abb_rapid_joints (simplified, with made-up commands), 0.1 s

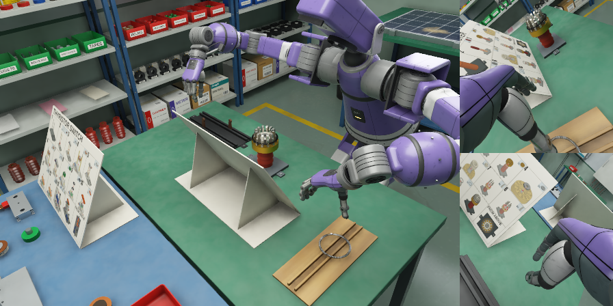R joints 146 96 -93 104 103 -74 -16, 436 -437 202, 0 0 -100, 91 42 0, 11, tips 15 29 124, 15 66 126, 7 44 74, -10 40 66. L joints 127 62 -94 98 124 -69 -59, 489 204 122, 0 -1 -100, -1 100 -1, 96, tips 15 10 124, 21 -104 125, 4 -104 126, -13 -105 122. Torso joints 338. Base. Camera 1094 594 794, -49 -65 -58, -76 64 -7
T_ROB_R: MoveAbsJ [145.7,96.4,-93.2,104.3,102.8,-74.4,-15.9], v10, fine, tool0;
T_ROB_R: g_MoveTo 11.0;
T_ROB_R: Set_thumb [14.8,28.7,124.4];
T_ROB_R: Set_index [15.4,65.7,125.8];
T_ROB_R: Set_middle [6.5,43.8,74.1];
T_ROB_R: Set_ring [-10.0,40.4,66.0];
T_ROB_L: MoveAbsJ [127.3,62.3,-93.7,98.4,123.5,-68.7,-59.2], v10, fine, tool0;
T_ROB_L: g_MoveTo 96.0;
T_ROB_L: Set_thumb [14.9,10.2,123.6];
T_ROB_L: Set_index [21.2,-103.8,124.9];
T_ROB_L: Set_middle [3.6,-104.0,125.7];
T_ROB_L: Set_ring [-12.9,-104.8,121.8];
Set_torso [338.5];
Set_base [0.0,0.0,0.0];

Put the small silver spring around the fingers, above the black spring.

T_ROB_R: MoveAbsJ [145.8,96.4,-93.2,104.2,102.8,-74.5,-15.9], v10, fine, tool0;
T_ROB_R: g_MoveTo 10.5;
T_ROB_R: Set_thumb [14.7,28.8,124.4];
T_ROB_R: Set_index [15.2,65.8,125.8];
T_ROB_R: Set_middle [6.5,43.9,74.3];
T_ROB_R: Set_ring [-9.9,40.4,65.5];
T_ROB_L: MoveAbsJ [123.6,63.1,-94.3,90.7,124.5,-70.8,-69.2], v400, fine, tool0;
T_ROB_L: Set_thumb [14.8,9.9,123.6];
T_ROB_L: Set_index [21.3,-103.5,124.7];
T_ROB_L: Set_middle [3.6,-104.2,125.7];
T_ROB_L: Set_ring [-12.9,-104.6,121.7];
